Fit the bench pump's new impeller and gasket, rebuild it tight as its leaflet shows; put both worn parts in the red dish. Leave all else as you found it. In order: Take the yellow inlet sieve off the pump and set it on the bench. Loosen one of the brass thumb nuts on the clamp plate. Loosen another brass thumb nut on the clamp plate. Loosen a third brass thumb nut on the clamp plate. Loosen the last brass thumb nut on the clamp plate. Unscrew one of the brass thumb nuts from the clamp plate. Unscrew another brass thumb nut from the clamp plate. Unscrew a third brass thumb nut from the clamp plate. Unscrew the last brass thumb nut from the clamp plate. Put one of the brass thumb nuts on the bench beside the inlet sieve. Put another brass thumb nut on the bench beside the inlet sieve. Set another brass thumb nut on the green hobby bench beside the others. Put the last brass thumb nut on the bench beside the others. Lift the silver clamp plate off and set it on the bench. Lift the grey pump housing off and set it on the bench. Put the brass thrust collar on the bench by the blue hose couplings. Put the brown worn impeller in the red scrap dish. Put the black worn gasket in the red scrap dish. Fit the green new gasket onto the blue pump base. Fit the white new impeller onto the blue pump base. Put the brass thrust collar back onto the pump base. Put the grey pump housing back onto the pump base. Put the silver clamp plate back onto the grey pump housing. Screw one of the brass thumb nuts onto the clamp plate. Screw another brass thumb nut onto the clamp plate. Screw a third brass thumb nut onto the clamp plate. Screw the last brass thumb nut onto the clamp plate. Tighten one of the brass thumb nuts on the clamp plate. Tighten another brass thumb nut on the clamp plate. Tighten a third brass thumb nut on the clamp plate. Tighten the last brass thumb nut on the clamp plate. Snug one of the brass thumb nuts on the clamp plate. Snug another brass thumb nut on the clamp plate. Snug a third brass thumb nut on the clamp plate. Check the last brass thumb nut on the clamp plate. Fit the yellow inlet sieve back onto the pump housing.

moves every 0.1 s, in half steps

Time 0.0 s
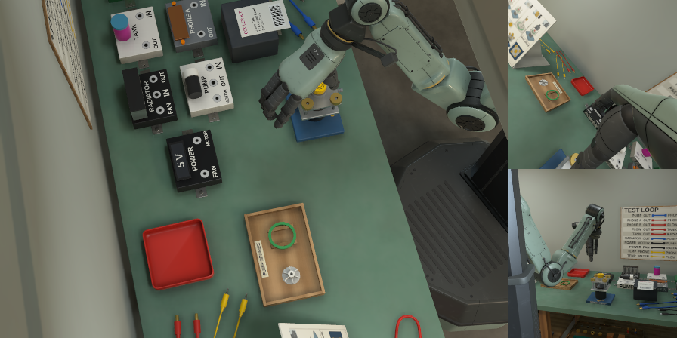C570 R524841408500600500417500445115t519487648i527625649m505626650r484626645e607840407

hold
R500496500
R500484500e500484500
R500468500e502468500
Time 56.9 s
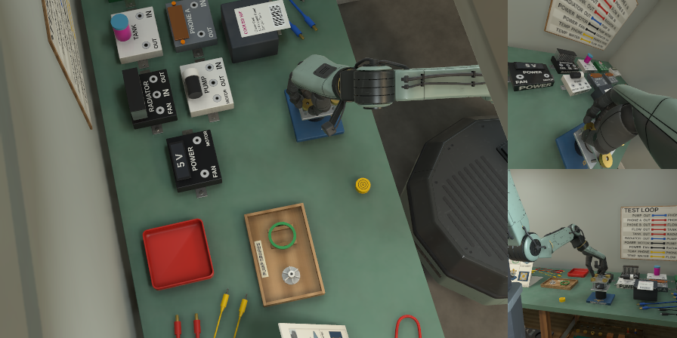C570 R527865419500600500432500573010t523541648i534570650m507570648r487550568e637808409

R498498500500486502500
R500498500500464502500
R502498500500462500500
R500498500500480500500t498537483i492478491
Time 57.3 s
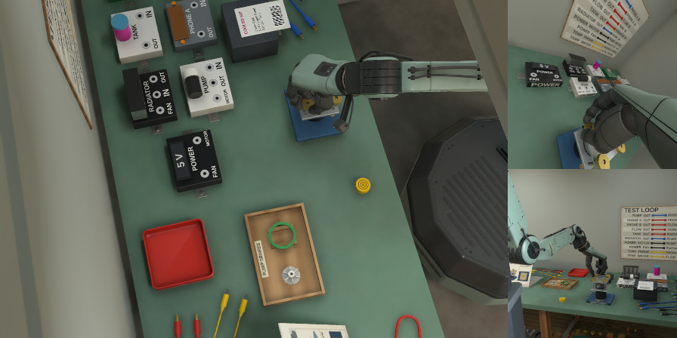C570 R528865419500600500419500559009t526541648i535571650m506569648r487552568e641809411

R500498500
Rt495536483i492477490m501486493
hold
R500500500500486500500
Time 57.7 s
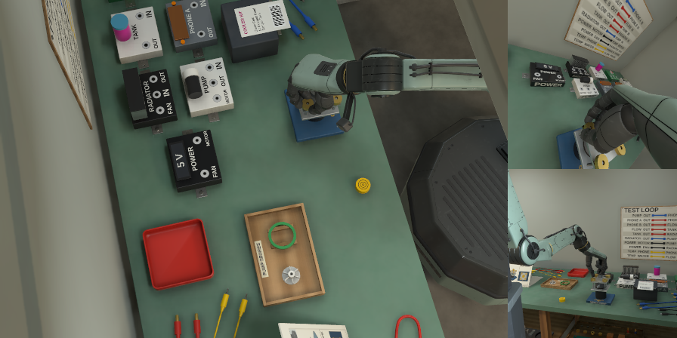C570 R528865419500600500418500557010t526541648i531573651m507569648r487552568e641809411

R500500500500464500500t494536483i496474489m500486493
R502498500500462500500
R500498498500480500500t491536483
hold
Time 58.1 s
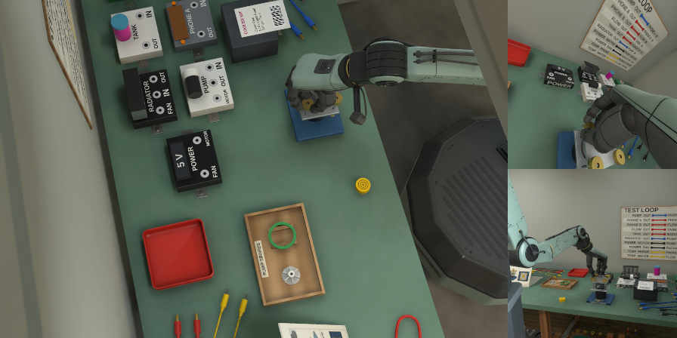C570 R528865419500600500408500539009t526542648i534572651m506568648r487552568e644810413

hold
R500498500
R500500502500490500500
R502500504500474500500t498535483i494479491m501481491
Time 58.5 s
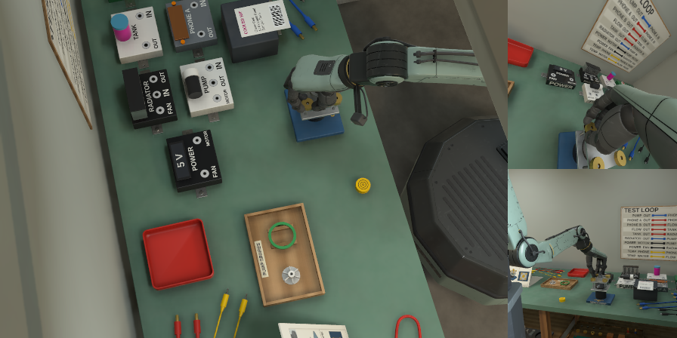C570 R527865418499600500407499536010t516542647i533568650m507573650r487552568e644810413

R501500506500460498500
R501500506498452498500t504535484i494482492m500479490
R501500506498448500500t507535484m498480491
R501500506500446500500t509535484m497481491
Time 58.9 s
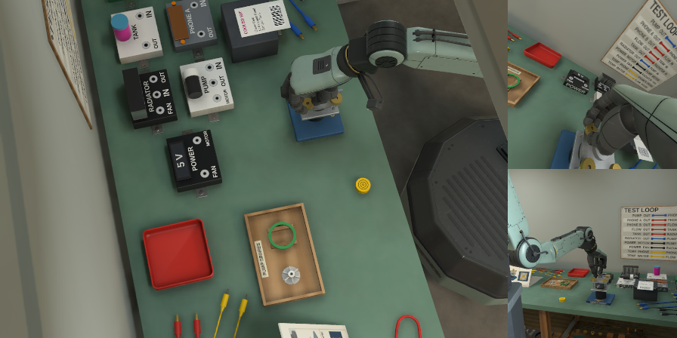C570 R527865418500600500400500502010t511542647i532567649m510574650r487552568e644810416

R501500508500450500500
R499500508498456498500t511535484m498479490
R499500508498468498500
hold
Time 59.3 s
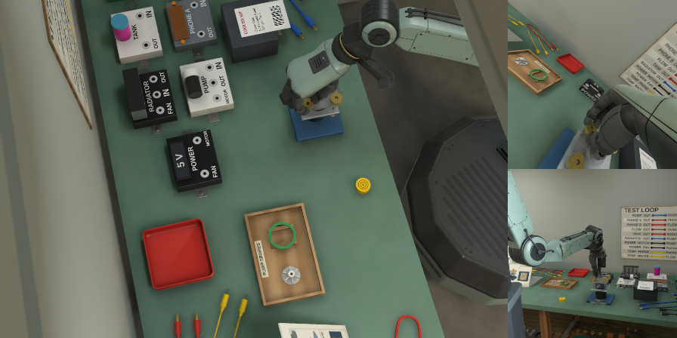C570 R528865419499600500405499470011t514541647i532568650m509574650r487552568e640809419

Rt510536484i495480491
hold
hold
R500500502t505519494i497489496m498489496
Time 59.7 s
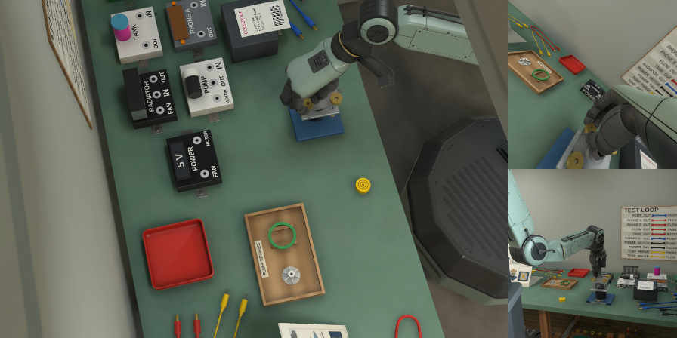C570 R528865419500600500405499469011t515541647i532569650m510574650r487552568e640809419

R502500500t499500500i499500500m500499500
Ri500501500m500501500
Rt500499500i500501500
Ri500501500m501501500
Rt500499500
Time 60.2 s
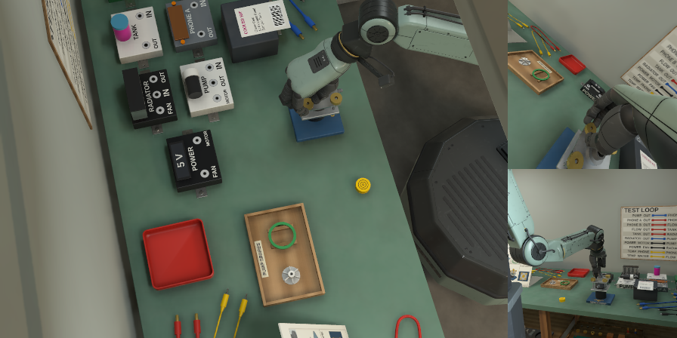C570 R528864419500600500405500469015t515540648i533571650m510577650r487552568e640809419

Rt500495499i499505499m501504499r500500501
Rt502490500i500511499m499508499r500498505
Rt503487501i500513499m499510499r500497508
R500500500t504487502i498509500m498506500r500497508
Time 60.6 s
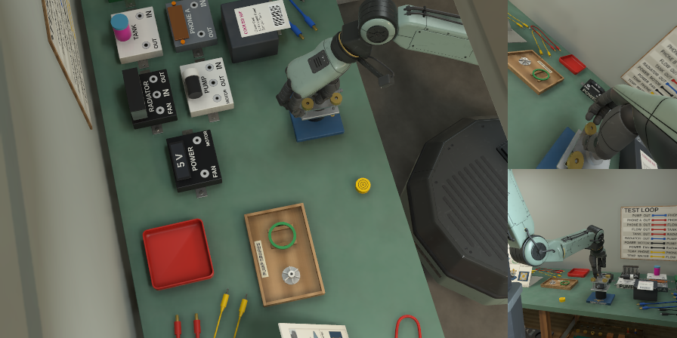C570 R528865419500600500405500469034t519531648i532583649m509585649r487549574e640809419

R500498500t503492501i498501500m499499500r500499506
R500482500t502496501i499497501m499495501r500500504
R500464500t500502500r500500503
R500454502t499505500i500498500
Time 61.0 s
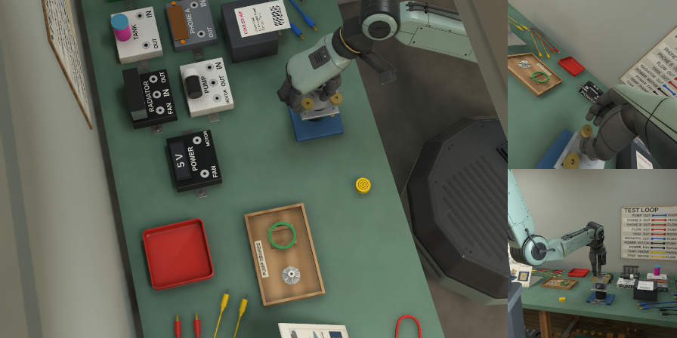C570 R528859419500600500405500469036t520526649i531581650m508582650r487549579e640809419

R499450510t499506500
R492458535
R485474561
R482500564500502500500
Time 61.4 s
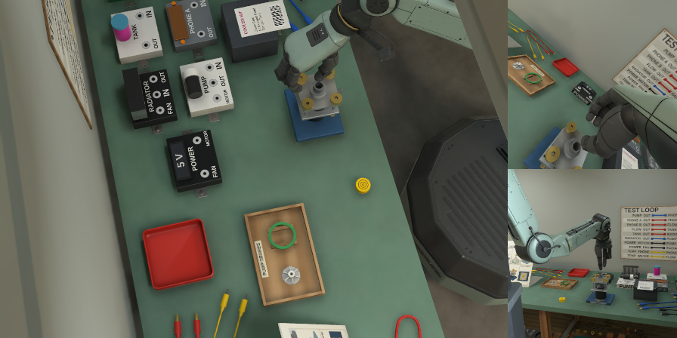C570 R525852428500600500405500469030t520531649i531580650m508581650r487548580e636807422

R486522555
R492528531
R499524510
R502514500
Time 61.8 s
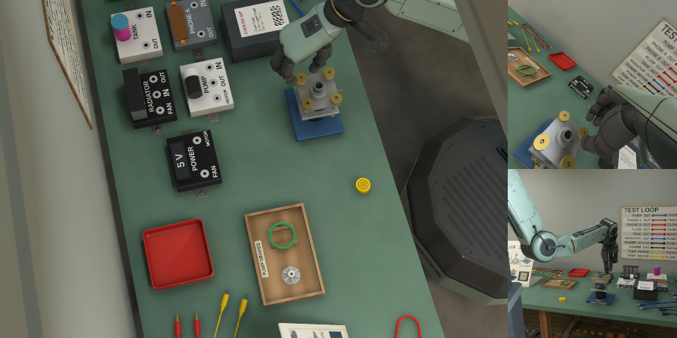C570 R524857434500600500405500469030t520531649i531580650m508581650r487548580e634806425

hold
hold
hold
hold
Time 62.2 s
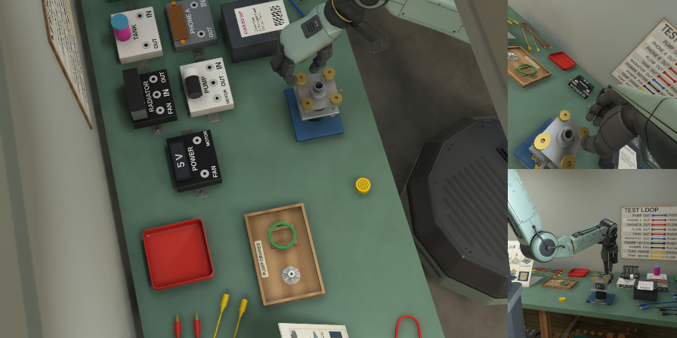C570 R524858434500600500405500470030t520531649i531580650m508581650r487548580e634806425

R500500500
hold
hold
R500518500
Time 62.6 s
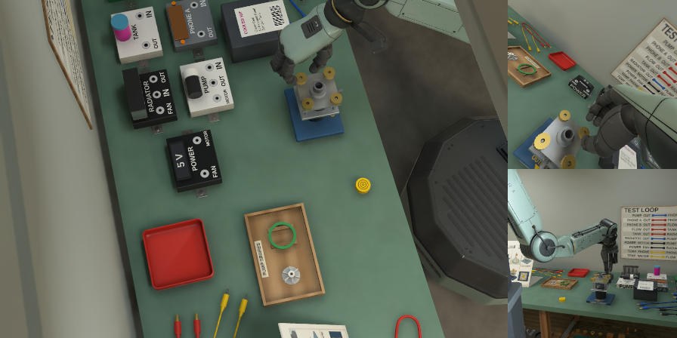C570 R524858434500600500405500470030t520531649i531580650m508581650r487548580e634806425

R500534502
R500532502
R500522500
R500512498
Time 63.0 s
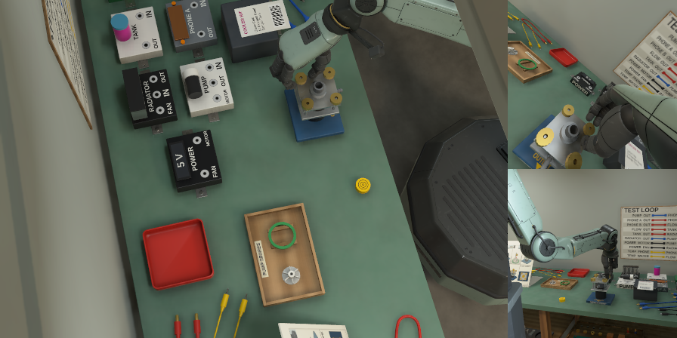C570 R524864434500600500405500470030t520531649i531580650m508581650r487548580e634806425

hold
R500502500
hold
Rt500501500i500499500m500498500
Rt500505500i500496500m500494500
hold
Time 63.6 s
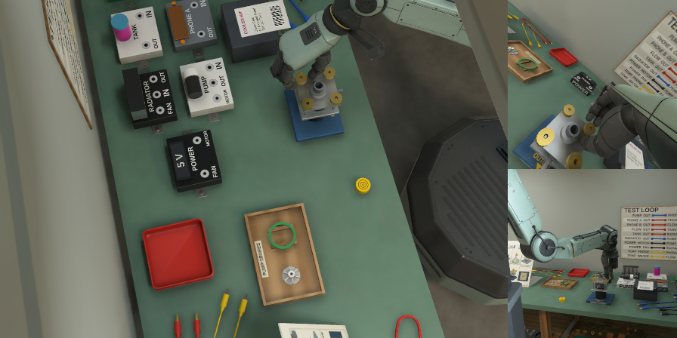C570 R524864434500600500405500470028t520532649i531579650m508579650r487548580e634806425

Rt500505500i500496500m500494500
Rt500505500i500496500m500494500
Rt500505500i500496501m500494500
Rt500506499i500495500m500499499
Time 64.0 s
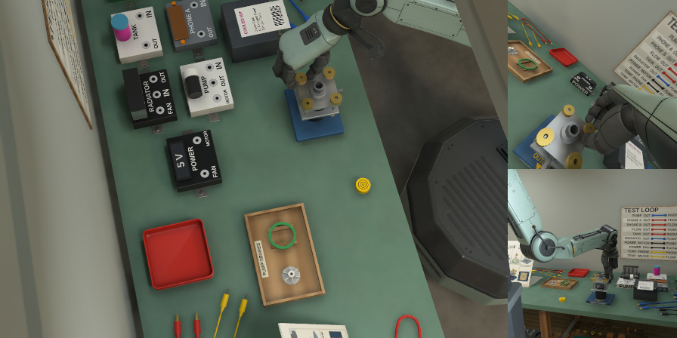C570 R524864434500600500405500470019t520536649i531575650m508573651r487548580e634806425

Rt501509497i499497498m500495497
Rt503527490i498489495m499487493r500500497
Rt505541481i497481492m499479490r500500496
Rt506545478i497478491m499477488
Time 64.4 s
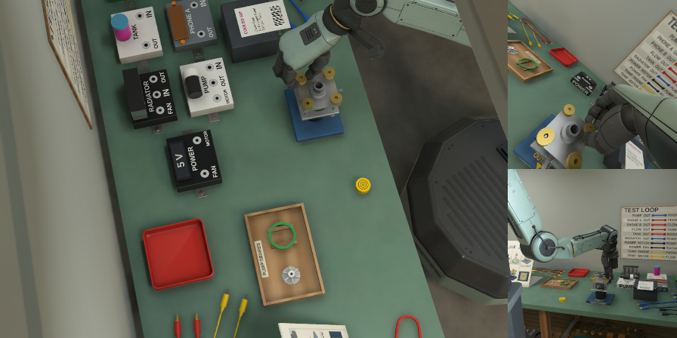C570 R524865434500600500405500469014t519539648i531573649m508572649r487548577e634806425

Rt506543479r500500497
Rr500500497
Rr500500497
Rr500500497
